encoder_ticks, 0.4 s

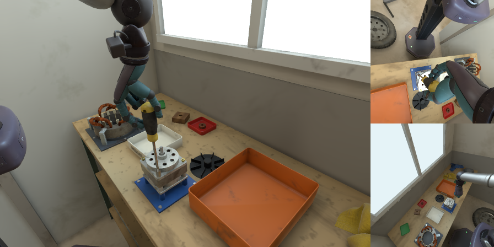R joints 52 24 21 99 -3 67 -167, 416 -248 1117, 38 -28 -88, -62 62 -47, 38, tips 15 20 124, 23 73 125, 7 73 125, -10 40 66, -21 39 59. Torso joints 800. Base. Camera 221 -652 1360, 51 69 -51, 78 -62 -5
2634,2323,2286,3169,2010,2807,144,38,15,20,124,23,73,125,7,73,125,-10,40,66,-21,39,59,800,0,0,2048

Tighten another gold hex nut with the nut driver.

2634,2324,2286,3169,2010,2807,145,32,15,27,123,23,68,125,7,68,125,-10,40,66,-21,39,59,800,0,0,2048
